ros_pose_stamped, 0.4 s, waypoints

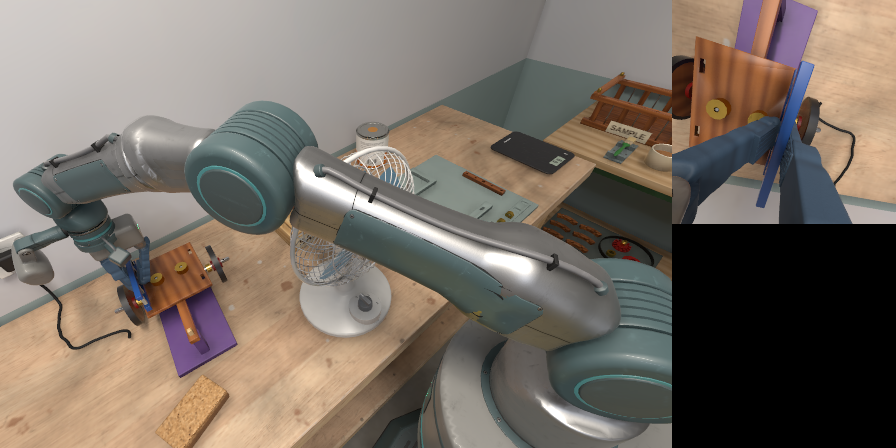R 718 287 115, -1 -1 -100, 23 97 -1, 7. Base. Camera 131 303 658, 49 -52 -70, -75 -66 -4
pose: {position: {x: 0.7183, y: 0.2872, z: 0.1152}, orientation: {x: -0.117, y: -0.993, z: 0.003, w: 0.003}}
gripper: {position: 0.0066}
base: {forward: 0.0000, left: 0.0000, turn_left: 0.000}

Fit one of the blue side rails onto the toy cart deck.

pose: {position: {x: 0.7184, y: 0.2870, z: 0.1015}, orientation: {x: -0.118, y: -0.993, z: 0.004, w: 0.004}}
gripper: {position: 0.0000}
base: {forward: 0.0000, left: 0.0001, turn_left: 0.000}
